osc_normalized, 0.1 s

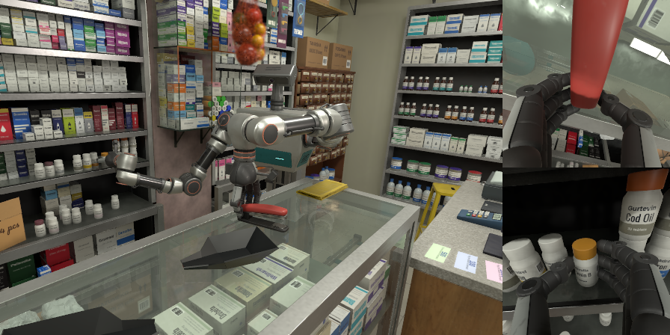R 485 -718 1062, -18 -98 -12, -98 19 0, 28, tips 0 -24 144, 23 23 146, 0 22 147, -23 22 146. L 703 254 1108, 0 0 -100, 99 13 0, 23, tips 0 19 144, 23 -21 146, 0 -22 146, -23 -14 144. Base. Camera 1394 707 1465, -82 -51 -27, -54 84 3

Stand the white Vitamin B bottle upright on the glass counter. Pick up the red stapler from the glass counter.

[0.007, 0.031, 0.014, 0.000, 0.000, 0.000, 0.80, 0.000, 0.000, 0.000, 0.000, 0.000, 0.000, 0.000, -0.007, -0.003, 0.000, 0.000, 0.000, 0.001, 0.000, 0.010, 0.000, 0.000, 0.000, 0.88, 0.000, 0.000, 0.000, 0.000, 0.008, 0.002, 0.000, 0.013, -0.001, 0.000, 0.006, 0.003, 0.000, 0.000, 0.000]
